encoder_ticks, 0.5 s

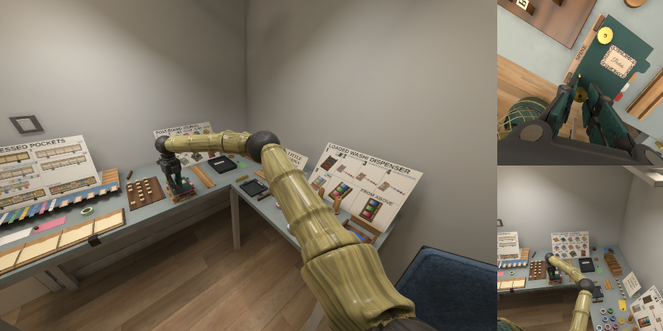R joints 102 18 69 64 -72 -80 -160, 945 -53 102, 1 0 -100, 37 -93 0, 20. Torso joints 560. Base. Head -29 30. Camera 130 -45 633, 76 -42 -50, -49 -87 0
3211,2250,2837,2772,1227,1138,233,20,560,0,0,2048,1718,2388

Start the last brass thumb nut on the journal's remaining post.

3200,2226,2835,2731,1231,1139,219,15,560,0,0,2048,1718,2388
